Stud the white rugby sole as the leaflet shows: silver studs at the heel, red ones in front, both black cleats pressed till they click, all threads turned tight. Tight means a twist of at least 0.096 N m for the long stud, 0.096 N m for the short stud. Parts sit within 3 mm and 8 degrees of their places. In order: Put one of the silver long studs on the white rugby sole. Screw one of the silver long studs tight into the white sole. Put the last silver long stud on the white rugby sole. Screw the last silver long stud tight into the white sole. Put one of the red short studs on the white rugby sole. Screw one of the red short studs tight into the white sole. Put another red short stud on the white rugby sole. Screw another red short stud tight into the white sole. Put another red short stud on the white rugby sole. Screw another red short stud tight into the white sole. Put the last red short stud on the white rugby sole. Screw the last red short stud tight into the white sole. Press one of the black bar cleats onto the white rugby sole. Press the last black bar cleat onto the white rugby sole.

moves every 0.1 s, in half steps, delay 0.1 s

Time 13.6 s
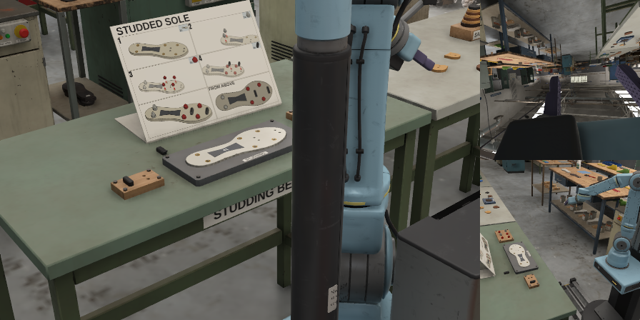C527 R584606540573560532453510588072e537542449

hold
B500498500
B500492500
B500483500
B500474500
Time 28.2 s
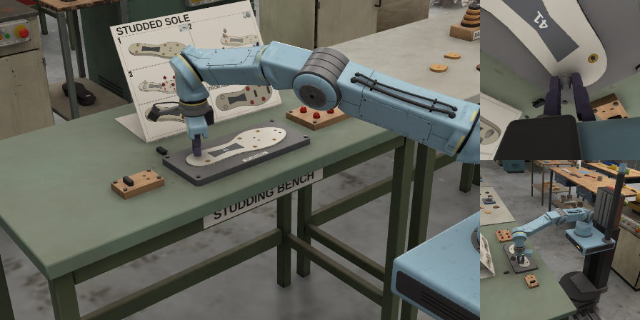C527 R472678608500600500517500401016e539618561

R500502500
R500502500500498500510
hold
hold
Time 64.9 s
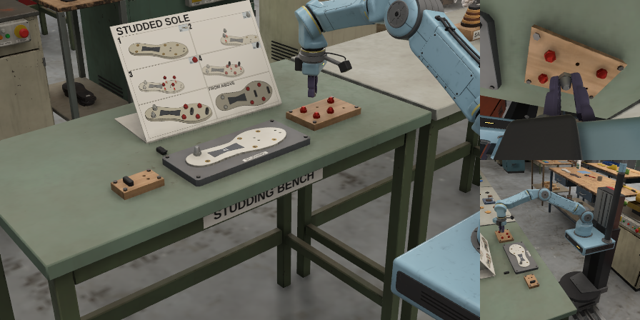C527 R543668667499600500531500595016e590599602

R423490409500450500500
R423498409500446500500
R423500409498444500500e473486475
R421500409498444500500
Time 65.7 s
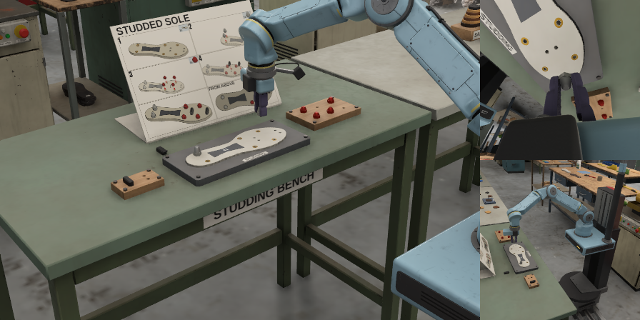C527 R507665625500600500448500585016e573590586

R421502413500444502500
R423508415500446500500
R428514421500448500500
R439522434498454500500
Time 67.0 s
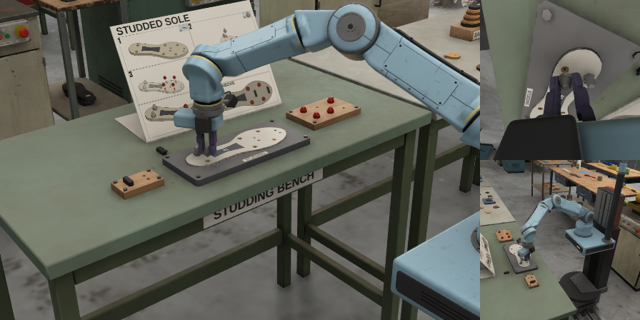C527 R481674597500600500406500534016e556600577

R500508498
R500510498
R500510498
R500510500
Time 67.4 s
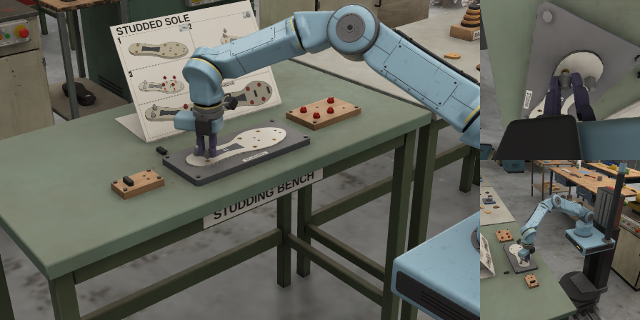C527 R481676597500600500406500533016e556601577

R500510500
R500508500
R500506500
hold
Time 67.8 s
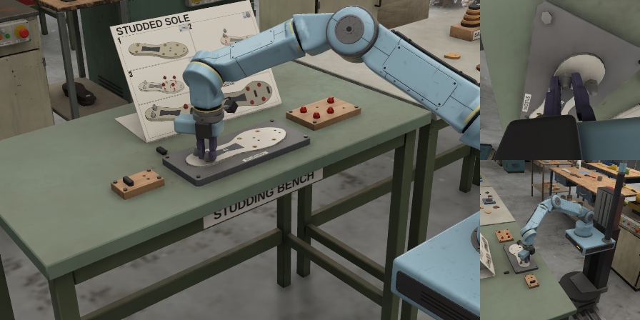C527 R481678597500600500406500533016e556601577

hold
R500502498500540500500e500500500
R497502494500578500500
R495502494500594500500
R495502494500598502500
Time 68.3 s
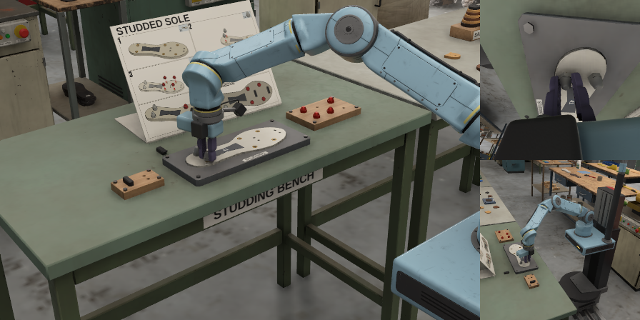C527 R480678596500600500431500573016e555601575

R494502497500600502500
R494502497500604500500
R494502499500606500500
R492502501500606500500
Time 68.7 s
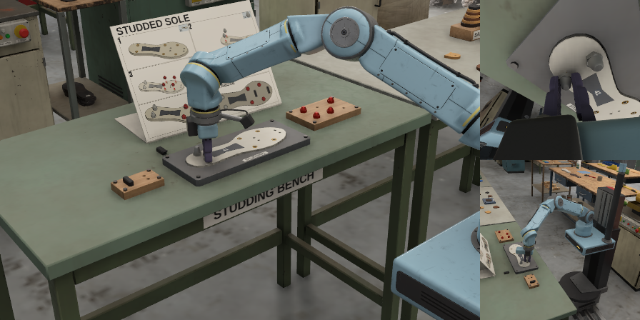C527 R479678595500600500503500600016e552599571

R492502503500606500500
R492502503500608500500e489506487
R494502505500610500500
R495502507500610500500
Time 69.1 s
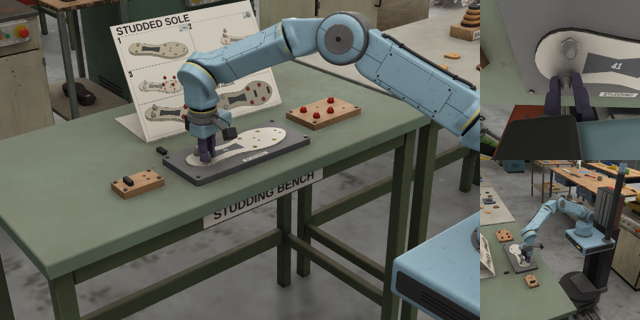C527 R478678596500600500575500566016e549600567

R497502506500610500500
R497502506500610500500
R499502508500610500500
R501502508500610500500
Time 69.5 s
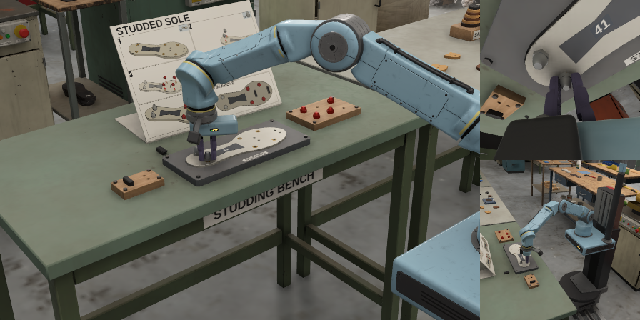C527 R477678598500600500599500487016e547601563

R503502508500610500500
R505502508500612500500
R505502506500610500500
R504502504500598500500
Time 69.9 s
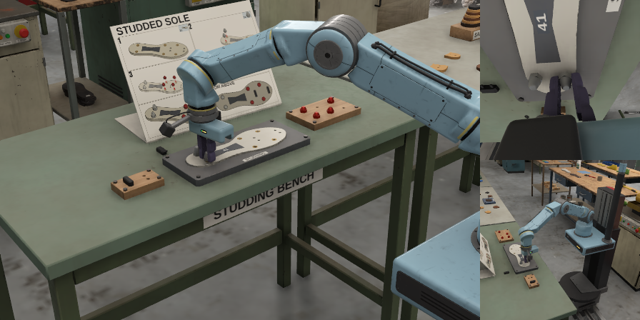C527 R478678599500600500565500424016e545601560

R504502504500584500500
R504502502500552500500
R502502500502520500500
hold
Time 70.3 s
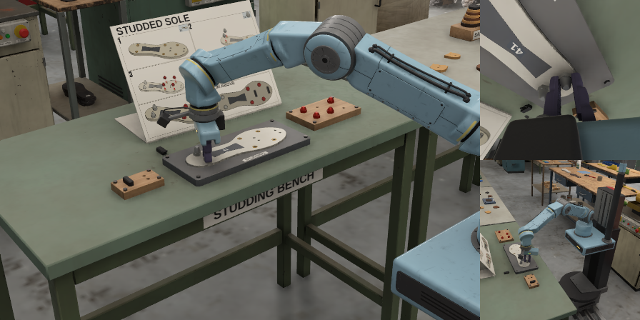C527 R479678599500600500518500402016e544601557

hold
R500502500500498500510
hold
hold
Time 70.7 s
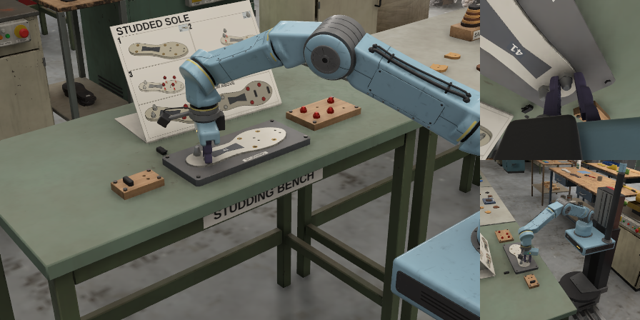C527 R479678600500600500518500402026e544601557

hold
hold
R498498502500484500500
R497498506500464500500
R492498505500436500500
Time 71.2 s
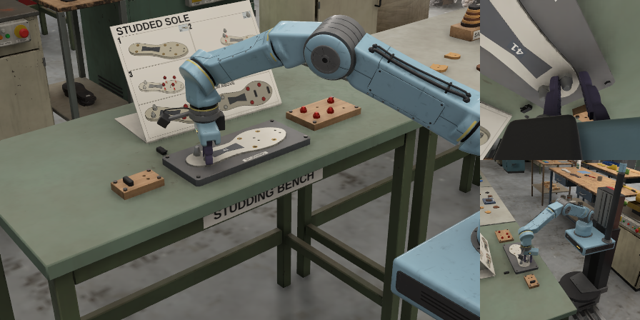C527 R478678600500600500527500404026e544602558

R490498499500410500500e508506523
R491500493500396500500
R493500493500394500500
R495500490500392500500
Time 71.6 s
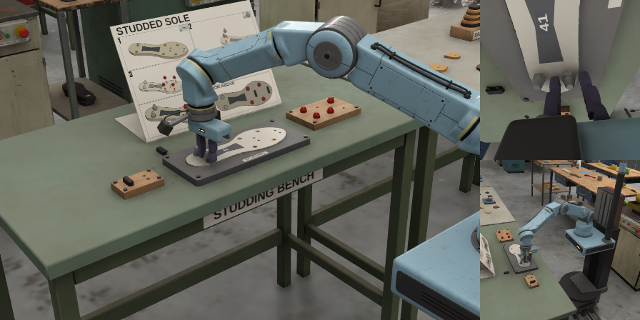C527 R477678599500600500576500435026e545602562

R497500488500390500500
R499500488500390500500
R501500488502388500500
R505500489502388500500
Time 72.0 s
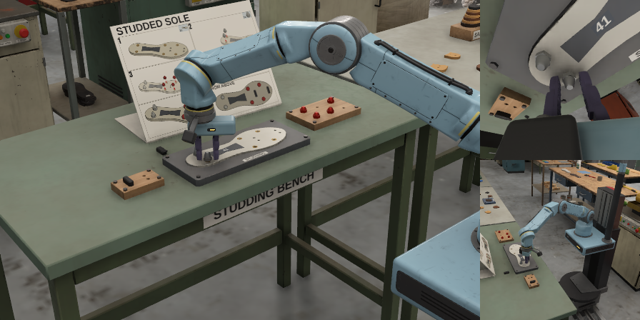C527 R476678597499600500599501512026e547602564

R507500489500388498500
R509500491500388498500
R510500495500392500500
R510498497500396500500
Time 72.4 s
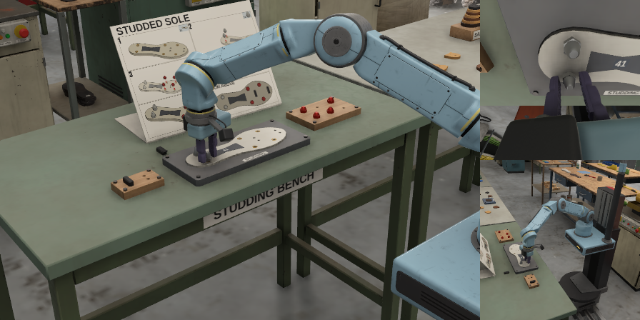C527 R478678595500600500547500588026e550600568

R512500499500394500500e519496526
R512502501500394500500
R512500503500394500500
R508500503500394500500
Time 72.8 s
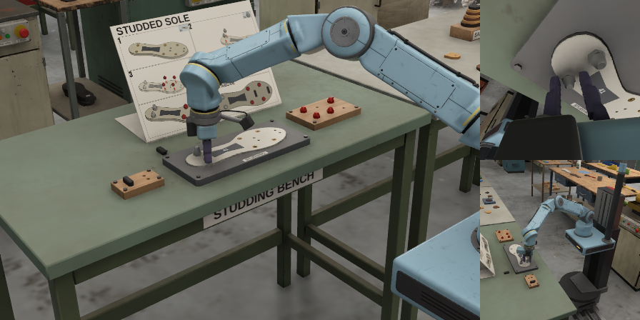C527 R480678595500600500469500595026e554599573

R509500507500396500500
R507502509500402500500
R501500508500424500500
R495500507500450500474
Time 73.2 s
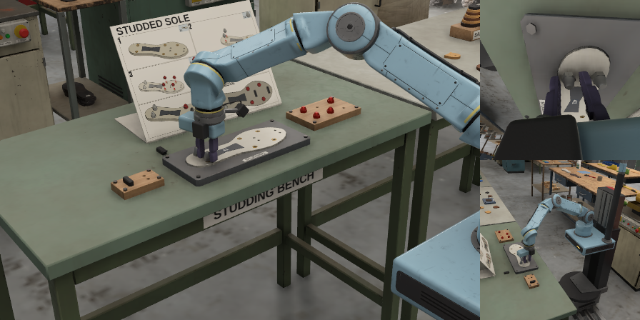C527 R482678596500600500416500554026e556600576

R496500504500476500500
hold
R500500500500500500500
hold
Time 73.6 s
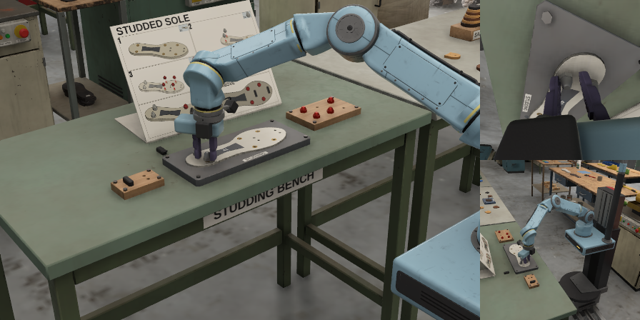C527 R481678597500600500406500533026e556601577

hold
hold
hold
R500500500500508500500
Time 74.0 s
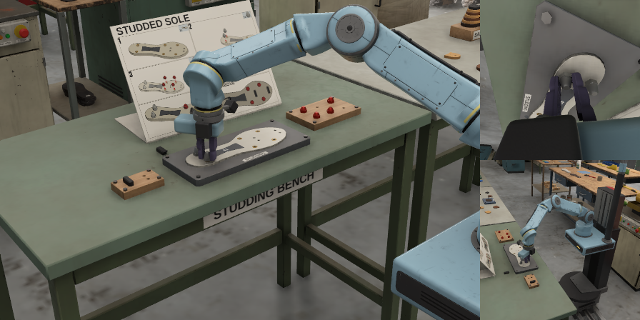C527 R481678597500600500406500533016e556601577

R500500496500542500500
R497500494500576500500
R495500494500594500500e493498489
R493500495500600500500
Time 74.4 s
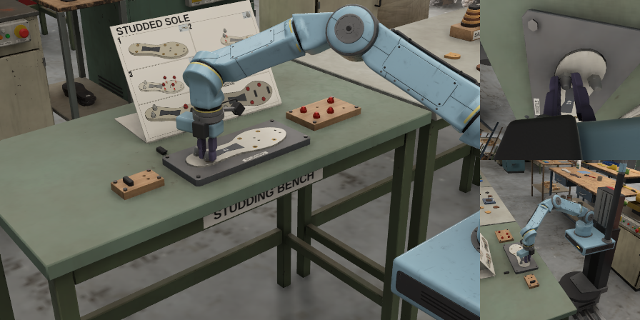C527 R481678596500600500420500560016e555600576

R494500497500602500500
R494500497500602500500
R492500499500604500500
R492500501500604500500
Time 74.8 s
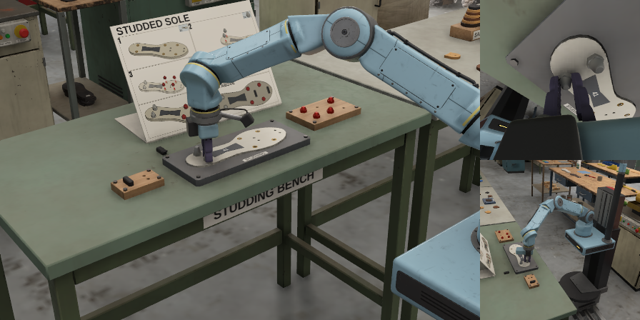C527 R479678595500600500495500600016e552600571

R492500503500606502500
R494500505500608502500
R494500505500610500500
R495500507500610500500
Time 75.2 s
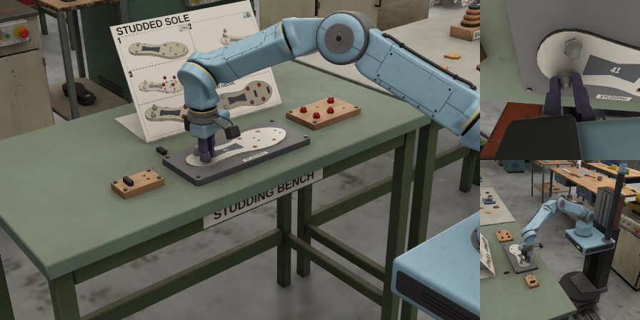C527 R478678596500600500562500579016e550600568

R497500506500610500500
R499500508500612500500e491504489
R501500506500608500500e493504491
R501500508500610500500
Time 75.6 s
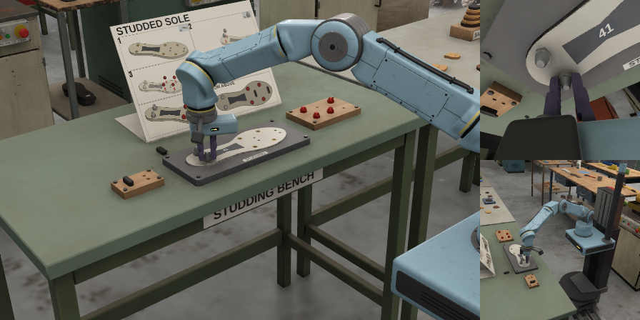C527 R477678597500600500600500506016e547601564

R503500508500612500500
R505500506500610500500
R507500505500608500500
R506500503500598500500
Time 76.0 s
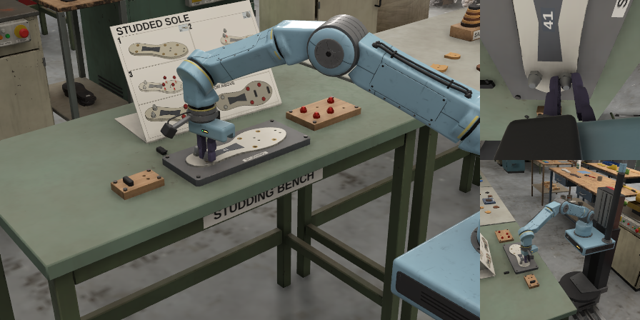C527 R478678599500600500571500430016e545601561

R504500504500582500500
R502500502500550500500
R502500500
hold
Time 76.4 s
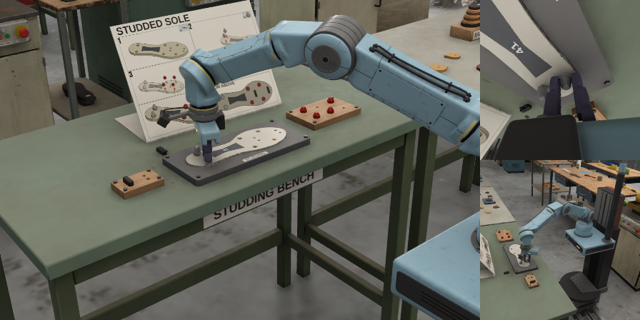C527 R479678600500600500519500402016e544601558

hold
R500500500500500500510
hold
hold
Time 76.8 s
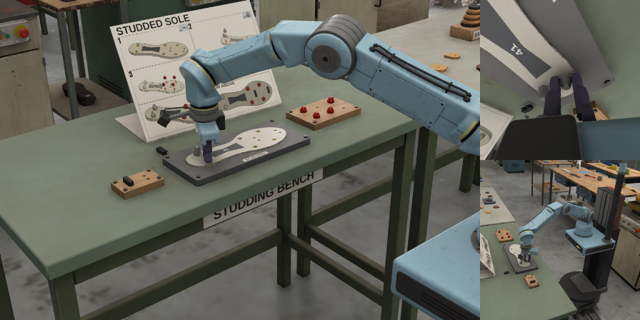C527 R479678600500600500519500402023e544601558

hold
R500500500500498500500
R498500502500482500500
R495500507500462500500
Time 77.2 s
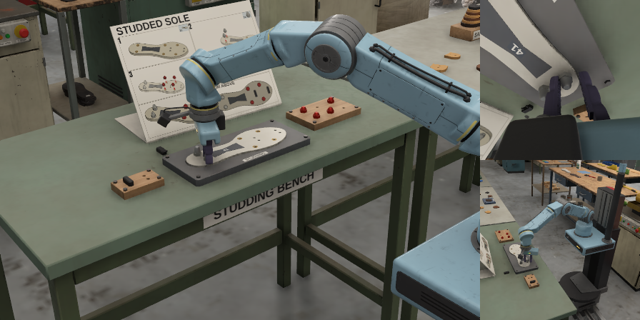C527 R479678600500600500519500402026e544601558

R492500503500434500500
R490500499500408500500
R491500493500396500500
R493502491500392500500
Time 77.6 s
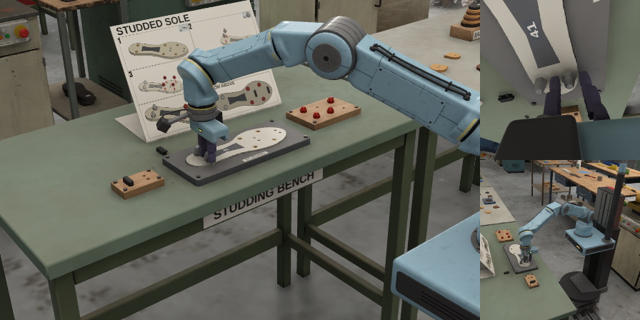C527 R477678600500600500570500429026e545603561

R495500490500392500500
R497500488500392500500
R501500488500390500500
R503500490500388500500e514494519
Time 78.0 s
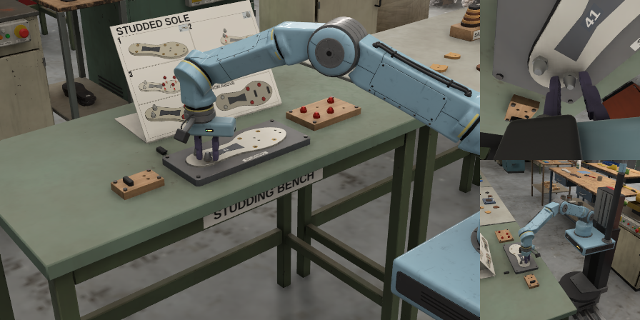C527 R476678597500600500600500504026e547602564

R505500489500390500500e514492521
R505500491500390500500e514492519
R507500491502390500500e514492517
R509500493502392500500
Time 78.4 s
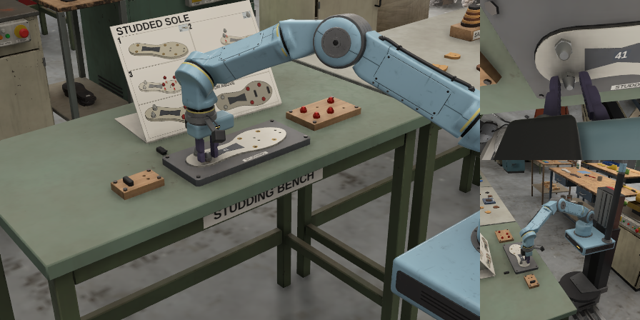C527 R477678595500600500563500578026e550600568

R512498497500394500500
R512498499500394500500
R512502501500394500500
R510502503500394500500
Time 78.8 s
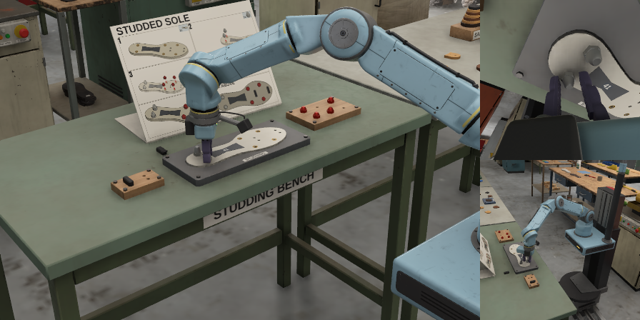C527 R479678594500600500486500599026e554599572

R511500505500396498500
R509500507500396498500
R505500508500404500500
R499500508500428500500
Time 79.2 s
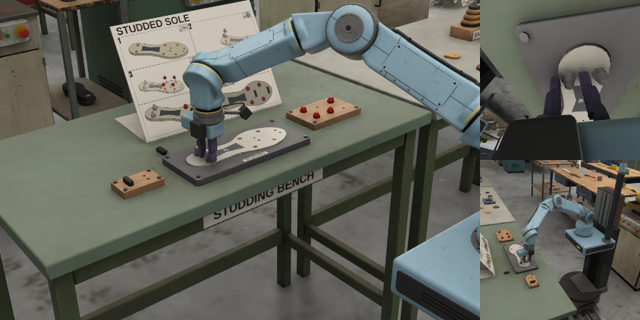C527 R481678595500600500425500566026e555600575

R497500506500452500474
R496500504500478500500
hold
hold
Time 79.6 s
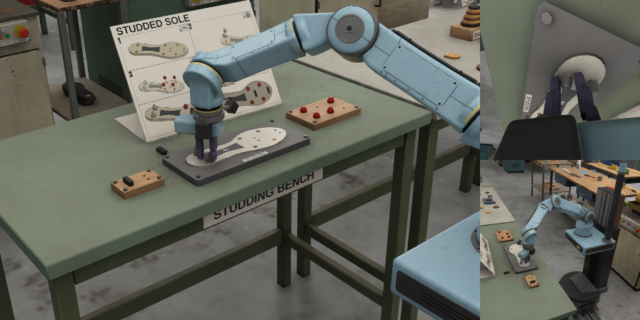C527 R481678597500600500406500533017e556601577

R500500500500500500500
hold
R500500498500512500500
R500500496500546500500
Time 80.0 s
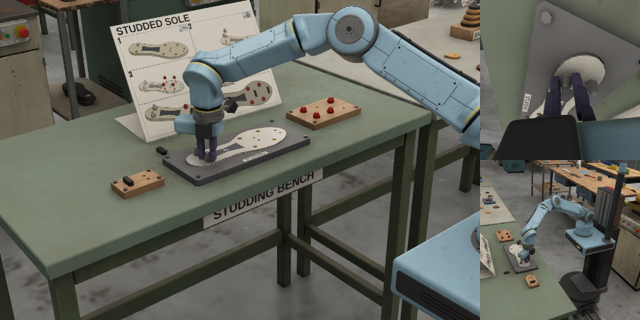C527 R481678597500600500406500533016e556601577

R497500494500578502500e496498496
R495500494500594502500
R494500497500600500500
R494500497500602500500
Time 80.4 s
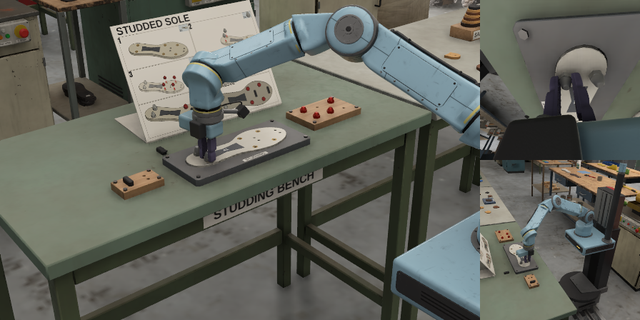C527 R480678596500600500441500581016e554601575

R492500497500604502500
R492500499500606500500
R492500501500606500500
R494500503500606500500
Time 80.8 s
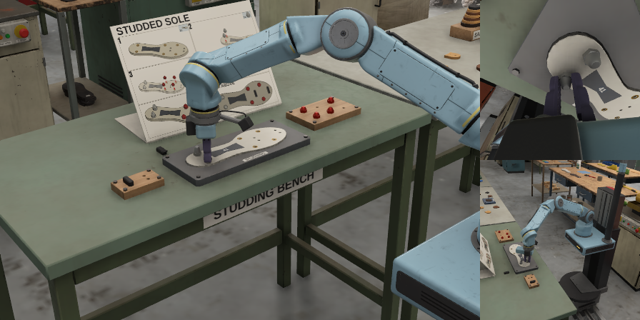C527 R479678596500600500517500599016e551600570

R494500505500608500500
R494500505500610500500
R494500505500612500500
R497500506500610500500
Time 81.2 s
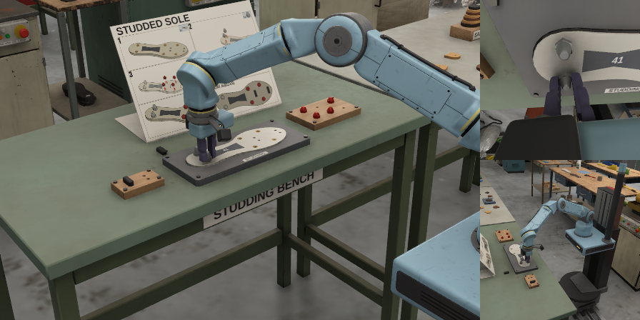C527 R477678596500600500584500554016e548601566

R499500508500608500500
R501500508500610500500
R501500508500610500500e493502487
R503500508502610500500e495500488
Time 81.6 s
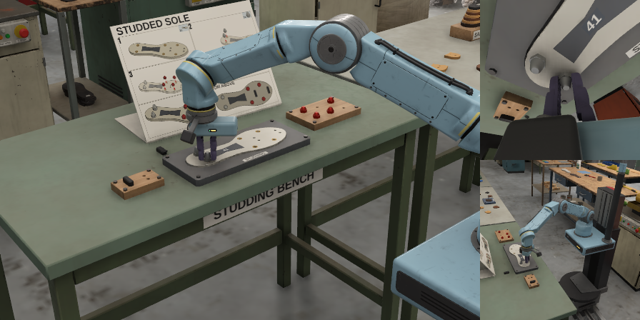C527 R477678598500600500599500483016e546601563

R505500506502610500500
R507500505500608500500
R506500503500598500500
R504500504500578500500
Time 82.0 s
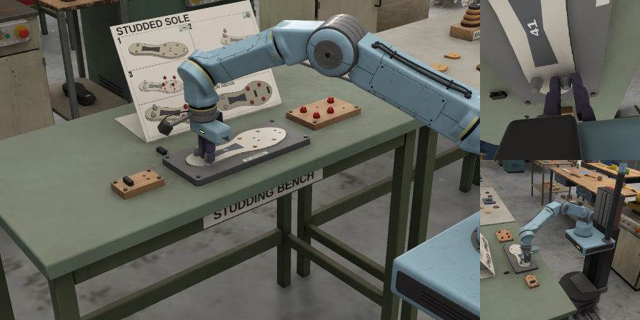C527 R478678599500600500553500415016e545601560

R502500502500544500500
R502500500500514500500
hold
R500500500
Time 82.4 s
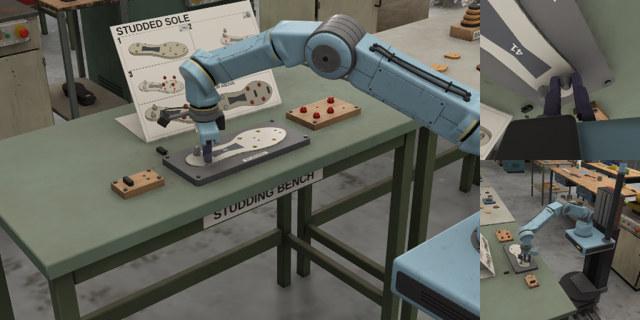C527 R479678600500600500519500402016e544601558

R500500500500500500510
hold
hold
hold
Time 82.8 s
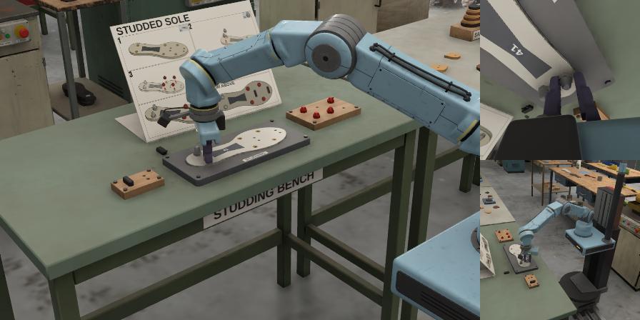C527 R479678600500600500519500402026e544601558

R500500500500496500500
R496500502500480500500
R495500507500460500500
R492500503500430500500
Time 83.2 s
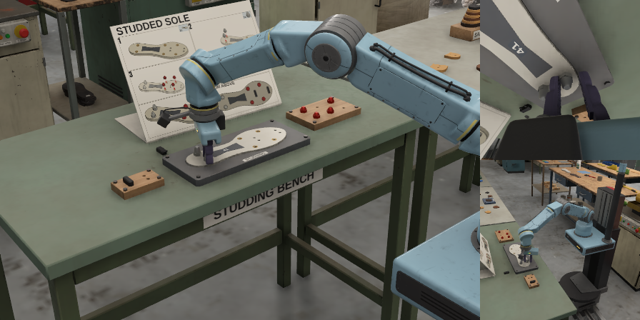C527 R478678600500600500529500404026e544602559

R492500497500406500500
R491502493500396500500
R493502493500394500500
R495500490500392500500
